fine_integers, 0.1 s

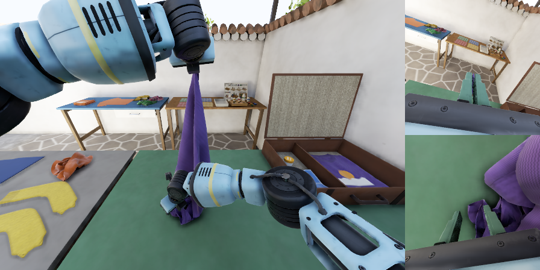R 540 128 841, 22 26 -94, 75 -67 -1, 44. L 668 27 1392, 96 0 -27, 3 -99 10, 5. Base. Head 0 29. Camera 175 0 1399, 88 0 -48, 0 -100 0
54000,12838,84069,-26981,-12027,-4616,4402,66767,2748,139161,24471,1287,18647,472,0,0,0,0,4981

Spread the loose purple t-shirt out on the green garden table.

54179,12756,83268,-27472,-11115,-4708,4402,66763,2732,139182,24464,1261,18653,301,-4,-11,0,1,4986
